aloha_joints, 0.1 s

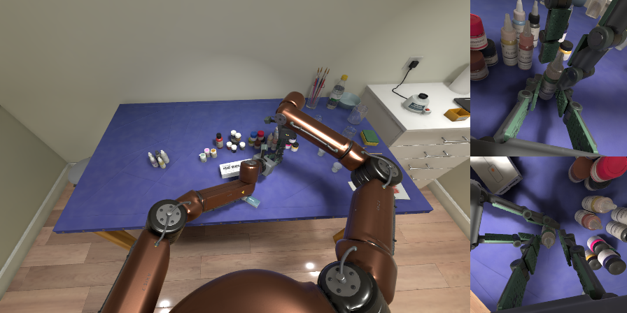R joints 58 74 -33 95 84 -102 150, 642 -473 85, 0 0 -100, 88 -48 0, 40. L joints 97 -5 -100 56 28 -13 -107, 640 -466 32, 35 -79 -50, -92 -40 0, 28. Torso joints 241. Camera 190 -32 782, 57 -26 -78, -41 -91 0
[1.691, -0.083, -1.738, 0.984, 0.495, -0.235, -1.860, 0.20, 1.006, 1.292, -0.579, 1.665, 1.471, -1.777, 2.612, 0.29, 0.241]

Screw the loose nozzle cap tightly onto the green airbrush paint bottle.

[1.694, -0.084, -1.739, 0.983, 0.498, -0.234, -1.860, 0.38, 1.022, 1.296, -0.574, 1.662, 1.480, -1.795, 2.612, 0.29, 0.241]
